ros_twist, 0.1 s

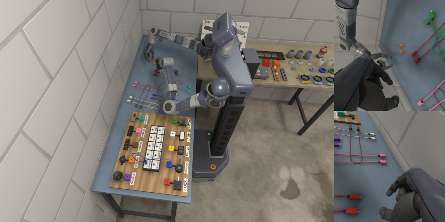R 516 -479 114, -17 20 -97, 76 65 0, 13, tips 15 27 124, 15 67 125, 6 43 74, -9 40 66, -21 39 60. L 446 -246 217, 60 -15 -79, 25 97 0, 13, tips 15 -28 125, 16 -67 126, 6 -44 74, -10 -40 66, -22 -39 60. Base. Camera 344 995 1289, 1 -61 -79, -100 -2 0

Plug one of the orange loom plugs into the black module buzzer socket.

right_twist: {linear: {x: 0.000, y: 0.000, z: 0.000}, angular: {x: 0.00, y: 0.00, z: 0.00}}
right_gripper: {position: 0.013}
right_thumb: {thumb_x: 0.000, thumb_y: 0.000, thumb_z: 0.000}
right_index: {index_x: 0.000, index_y: 0.000, index_z: 0.000}
right_middle: {middle_x: 0.000, middle_y: 0.000, middle_z: 0.000}
right_ring: {ring_x: 0.000, ring_y: 0.000, ring_z: 0.000}
right_little: {little_x: 0.000, little_y: 0.000, little_z: 0.000}
left_twist: {linear: {x: 0.000, y: 0.000, z: 0.000}, angular: {x: 0.00, y: 0.00, z: 0.00}}
left_gripper: {position: 0.013}
left_thumb: {thumb_x: 0.000, thumb_y: 0.000, thumb_z: 0.000}
left_index: {index_x: 0.000, index_y: 0.000, index_z: 0.000}
left_middle: {middle_x: 0.000, middle_y: 0.000, middle_z: 0.000}
left_ring: {ring_x: 0.000, ring_y: 0.000, ring_z: 0.000}
left_little: {little_x: 0.000, little_y: 0.000, little_z: 0.000}
cmd_vel: {linear: {x: -0.017, y: -0.182}, angular: {z: -0.22}}
